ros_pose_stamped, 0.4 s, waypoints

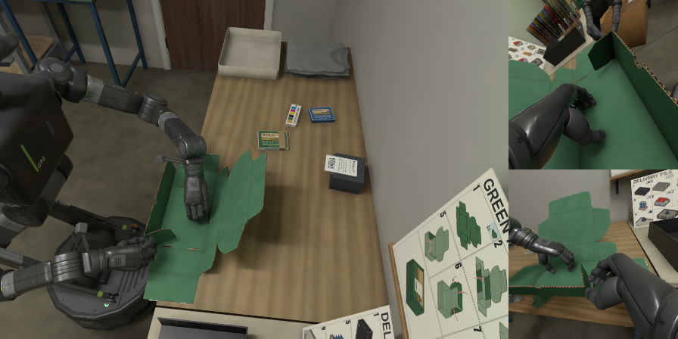R 375 -158 868, 21 75 -62, 98 -17 13, 12, tips 16 34 122, 21 60 124, 4 62 124, -12 62 121, -27 63 109. L 481 0 817, 1 0 -100, -17 98 0, 55, tips 14 -12 124, 20 -81 125, 4 -82 125, -12 -83 122, -27 -85 109. Base. Camera 701 -601 1822, -2 62 -78, 100 9 4
right_pose: {position: {x: 0.3749, y: -0.1576, z: 0.8682}, orientation: {x: -0.671, y: -0.602, z: -0.366, w: 0.234}}
right_gripper: {position: 0.0122}
right_thumb: {thumb_x: 0.0156, thumb_y: 0.0337, thumb_z: 0.1223}
right_index: {index_x: 0.0205, index_y: 0.0604, index_z: 0.1240}
right_middle: {middle_x: 0.0045, middle_y: 0.0616, middle_z: 0.1240}
right_ring: {ring_x: -0.0125, ring_y: 0.0621, ring_z: 0.1212}
right_little: {little_x: -0.0271, little_y: 0.0634, little_z: 0.1094}
left_pose: {position: {x: 0.4814, y: -0.0001, z: 0.8173}, orientation: {x: -0.087, y: 0.996, z: -0.002, w: 0.003}}
left_gripper: {position: 0.0548}
left_thumb: {thumb_x: 0.0144, thumb_y: -0.0119, thumb_z: 0.1244}
left_index: {index_x: 0.0204, index_y: -0.0815, index_z: 0.1255}
left_middle: {middle_x: 0.0041, middle_y: -0.0820, middle_z: 0.1251}
left_ring: {ring_x: -0.0123, ring_y: -0.0834, ring_z: 0.1219}
left_little: {little_x: -0.0273, little_y: -0.0850, little_z: 0.1094}
base: {forward: 0.0000, left: 0.0000, turn_left: 0.000}

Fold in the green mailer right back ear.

right_pose: {position: {x: 0.4328, y: -0.2214, z: 0.8982}, orientation: {x: -0.668, y: -0.620, z: -0.327, w: 0.251}}
right_gripper: {position: 0.0667}
right_thumb: {thumb_x: 0.0153, thumb_y: 0.0046, thumb_z: 0.1236}
right_index: {index_x: 0.0204, index_y: 0.0889, index_z: 0.1250}
right_middle: {middle_x: 0.0044, middle_y: 0.0887, middle_z: 0.1249}
right_ring: {ring_x: -0.0125, ring_y: 0.0879, ring_z: 0.1223}
right_little: {little_x: -0.0269, little_y: 0.0887, little_z: 0.1096}
left_pose: {position: {x: 0.4803, y: 0.0009, z: 0.8061}, orientation: {x: -0.088, y: 0.996, z: 0.000, w: 0.001}}
left_gripper: {position: 0.0533}
left_thumb: {thumb_x: 0.0147, thumb_y: -0.0143, thumb_z: 0.1245}
left_index: {index_x: 0.0214, index_y: -0.0834, index_z: 0.1256}
left_middle: {middle_x: 0.0042, middle_y: -0.0827, middle_z: 0.1258}
left_ring: {ring_x: -0.0124, ring_y: -0.0832, ring_z: 0.1219}
left_little: {little_x: -0.0274, little_y: -0.0852, little_z: 0.1094}
base: {forward: -0.0001, left: 0.0000, turn_left: 0.000}
